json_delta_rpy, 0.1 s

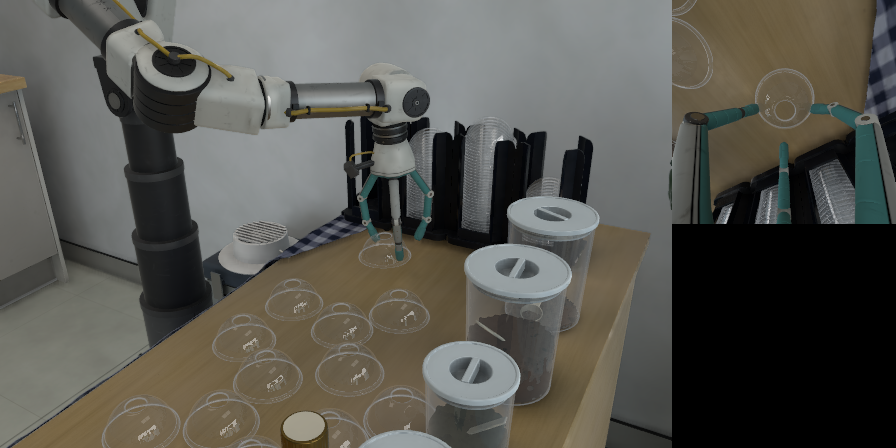R 531 87 43, 4 7 -100, -46 89 5, 79, tips 0 -48 199, 42 26 200, -35 20 199. Base. Camera 1008 -868 579, -49 76 -42, 85 52 -4

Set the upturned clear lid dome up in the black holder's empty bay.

{"arm": {"position": {"x": -3.6, "y": 0.6, "z": 6.5}, "rotation": {"roll": 0.0, "pitch": 0.0, "yaw": 0.7}, "grip": 0.37}}
